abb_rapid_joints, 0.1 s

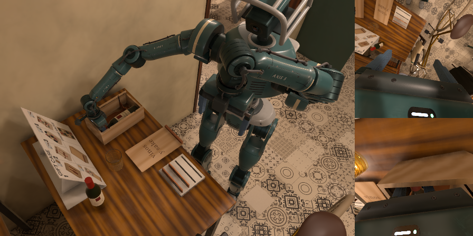R joints 53 56 -89 41 -68 61 -14, 426 -532 791, -3 20 -98, -19 -96 -19, 35. L joints 135 8 -103 48 128 -115 44, 475 78 1420, 0 0 -100, 0 100 0, 110. Torso joints 500. Base. Camera 936 234 2025, -52 -33 -79, -57 82 4
T_ROB_R: MoveAbsJ [53.3,56.0,-88.8,40.7,-68.3,61.4,-13.6], vmax, fine, tool0;
T_ROB_R: g_MoveTo 35.1;
T_ROB_L: MoveAbsJ [135.0,7.9,-102.6,48.3,128.3,-114.9,44.0], vmax, fine, tool0;
T_ROB_L: g_MoveTo 110.0;
Set_torso [499.7];
Set_base [0.0,0.0,0.0];

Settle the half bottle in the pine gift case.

T_ROB_R: MoveAbsJ [53.3,56.0,-88.8,40.8,-68.4,61.4,-13.5], vmax, fine, tool0;
T_ROB_R: g_MoveTo 0.0;
Set_base [0.0,0.2,0.0];
